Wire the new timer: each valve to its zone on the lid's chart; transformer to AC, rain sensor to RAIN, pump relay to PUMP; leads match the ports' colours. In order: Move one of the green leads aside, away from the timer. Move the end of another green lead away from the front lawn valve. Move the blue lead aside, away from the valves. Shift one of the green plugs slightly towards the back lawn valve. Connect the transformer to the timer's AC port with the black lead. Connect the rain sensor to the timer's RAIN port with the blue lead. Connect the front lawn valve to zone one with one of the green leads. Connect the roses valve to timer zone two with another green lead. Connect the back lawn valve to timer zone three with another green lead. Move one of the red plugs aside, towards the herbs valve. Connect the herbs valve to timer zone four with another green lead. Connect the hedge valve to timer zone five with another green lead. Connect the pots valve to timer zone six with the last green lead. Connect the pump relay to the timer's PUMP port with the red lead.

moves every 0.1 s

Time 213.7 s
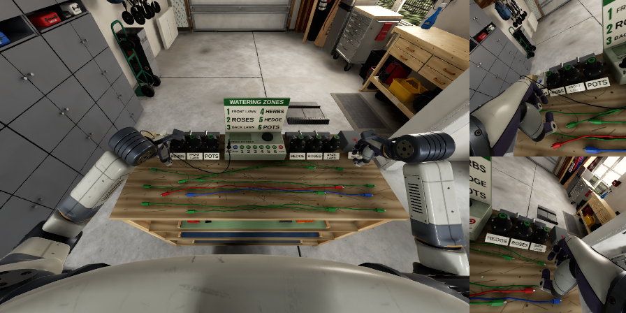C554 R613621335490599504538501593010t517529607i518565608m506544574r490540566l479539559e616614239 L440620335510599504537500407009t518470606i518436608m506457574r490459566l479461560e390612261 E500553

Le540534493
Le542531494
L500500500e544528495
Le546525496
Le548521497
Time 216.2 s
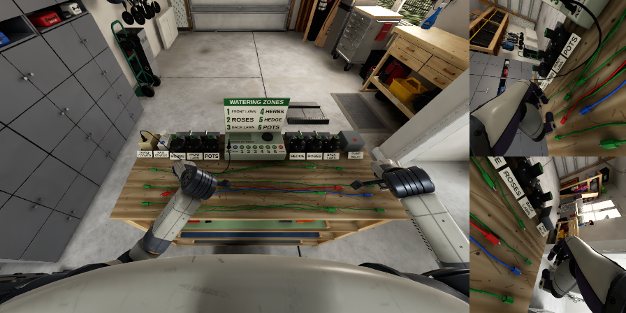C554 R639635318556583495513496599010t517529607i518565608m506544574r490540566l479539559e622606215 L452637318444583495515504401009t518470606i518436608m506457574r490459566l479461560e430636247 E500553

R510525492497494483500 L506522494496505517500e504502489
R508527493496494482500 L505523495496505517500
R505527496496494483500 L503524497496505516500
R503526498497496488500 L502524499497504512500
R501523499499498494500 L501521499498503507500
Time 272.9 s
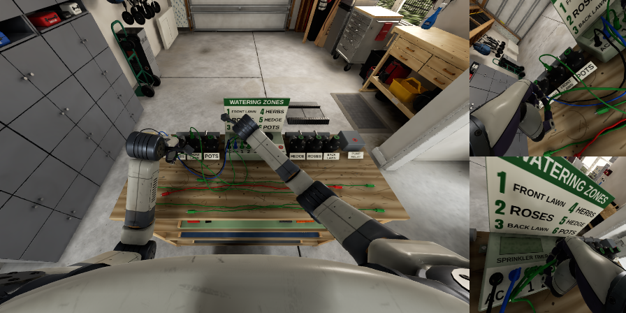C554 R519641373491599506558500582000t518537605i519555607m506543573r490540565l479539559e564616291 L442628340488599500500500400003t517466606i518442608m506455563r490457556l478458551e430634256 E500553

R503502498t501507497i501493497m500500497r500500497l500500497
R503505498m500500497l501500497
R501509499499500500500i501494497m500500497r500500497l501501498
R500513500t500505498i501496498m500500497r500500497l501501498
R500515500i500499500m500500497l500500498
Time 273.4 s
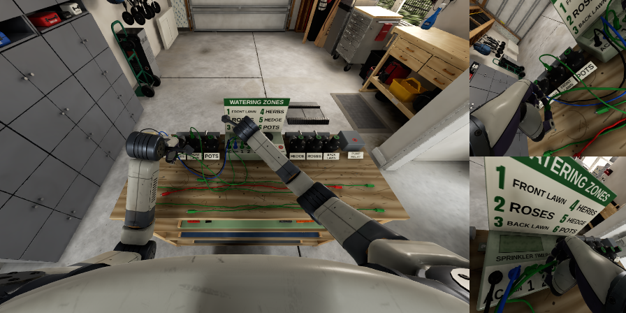C553 R519643373491599507557500582000t519540603i520551605m507544568r490540560l479540555e564617290 L442628340488599500500500400003t517466606i518442608m506455563r490457556l478458551e430634257 E500553

R501516499t499500501m500500497r500501497l500500498
R502519500i499501502m500501498l500501499
R502520500t499500502m500500499r500501499 L501501503499500500500
Rt500501502i500500502
Rt500502502i500499502m500500499r499501499l500500499
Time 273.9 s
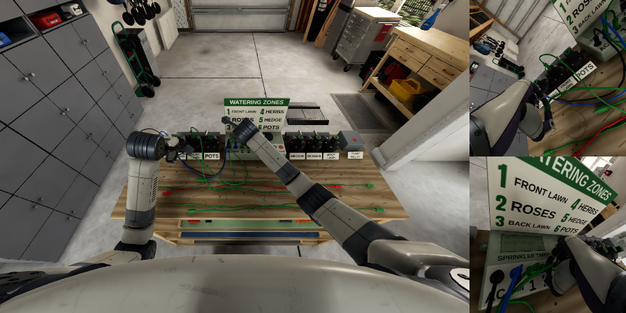C553 R519644374491599508557499582000t519540603i520551604m507544566r490541558l479541553e564617290 L442628341488599500500500400003t517466606i518442608m506455563r490457556l478458551e431634258 E500553

Rt499503501i500498501m500500498
Rm500501498r500501498l500501499
Rl500501499
R505514498m500500499r500501499
R505511498
R505508499
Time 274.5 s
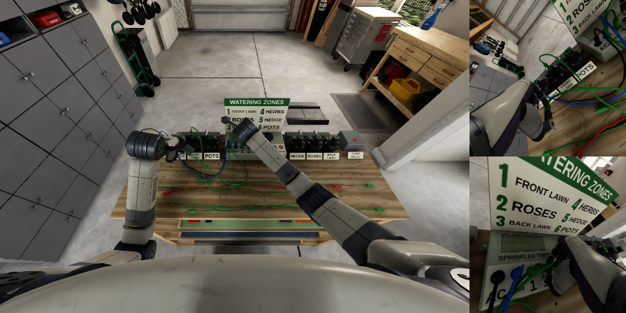C553 R519644373491599507557499582000t519540603i520552604m507545564r490543556l478542551e564617290 L442628340488599500500500400003t517466606i518442608m506455563r490457556l478458551e431634257 E500553

R505505499i500498501m500500499 L501500501
R505503498t499502501i500499501m499500500
R504502498t499497502i499504502m500499503r500498502l500500501
R504502499t499492503i499511502m500499507r500499504l501498505
Rt499489503i498513503m500499509r500498505l501497507
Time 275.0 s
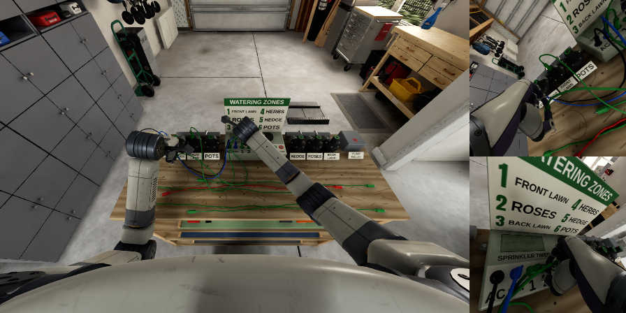C554 R519644373491599506557500582000t519539604i519554605m506544566r490541558l478541553e564617290 L442628340488599500500500400003t517466606i518442608m506455563r490457556l478458551e431633257 E500553

R504501499t499489503i498513503m500500508r500499504l500499504
R501500499t498491502i499505501m500500505r500500502l500500502
R499499500i500501500r500500502l500500502
R498496501t499500500r500500502 Lt502487493i503515490
R499495501t500502500r500500502
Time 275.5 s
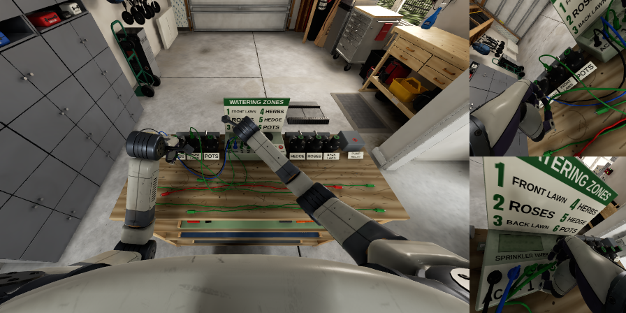C554 R519643372491599506558500582012t517527607i518565608m506543574r490541563l478539559e564617290 L442628340488599500500500400003t517466606i519442608m506455563r490457556l478458551e430633257 E500553

Rr500500502
Rr500500502
R500500500
hold
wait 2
Rt500504500i500495500
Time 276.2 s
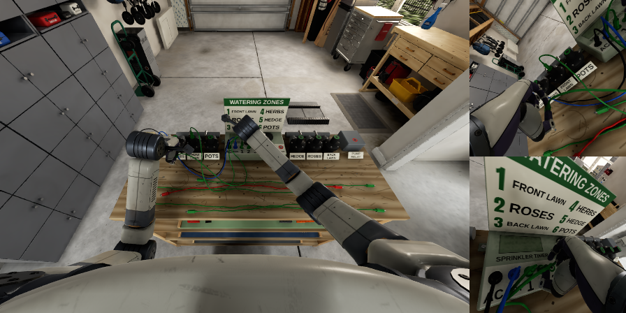C554 R519642373491599506558500582010t517529607i518565608m506543574r490541566l478539559e564616290 L442628340488599500500500400002t517466606i520442608m506455563r490457556l478458551e430633257 E500553

hold
Ri500495500
Rt500502500i500495500
Rt500502500
Rt500500499i500499499 Lt503487494
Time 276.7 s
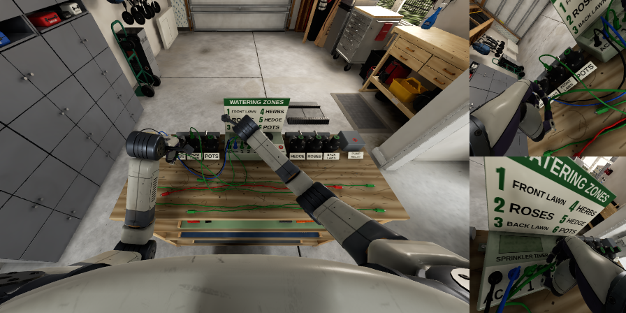C554 R519642373491599506558500582001t517534607i518558608m506543574r490541566l478539559e564616290 L442628340488599500500500400002t517466606i520442608m506455563r490457556l478458551e430633257 E500553

Rt501504497i501494497m500500499r500500499
Rt500502500i500499500m499500500r500499500
Rt501504498i501495498m500500499r500500499
Rt501511495i502490495m500500497r500500497l501500497
Rt501510495
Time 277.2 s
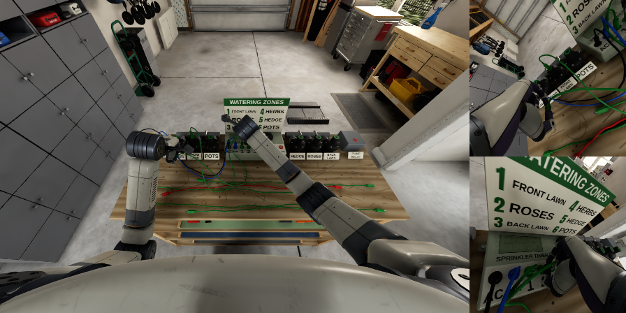C554 R519642373491599506558500582000t518537605i519555607m506543573r490540565l478539559e564616290 L442628340488599500500500400002t518466606i520442608m506455563r490457556l478458551e430633257 E500553

Rt501508496i502491496m500500497r500500497
R500503500t500507496i501493496m500500497r500500497l501501498
R500506500t500505497i500494497m500500497l501501498
R500509500t500504498i499496498m500500497r500500497l500500498
R500513499t501503499i501497499m500500497l500500498
